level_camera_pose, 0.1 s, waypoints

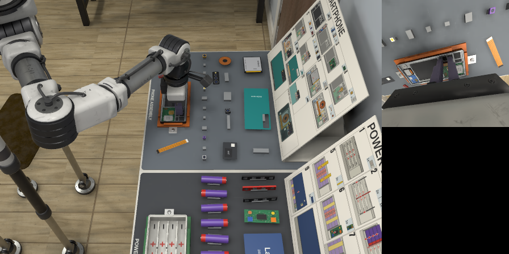R -69 913 780, 0 100 0, -4 0 -100, 12. Base. Camera 936, -3 79 61, 100 4 0
R483728445500600500496500400012 B500500500

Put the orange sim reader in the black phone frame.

R483728445500600500496500400015
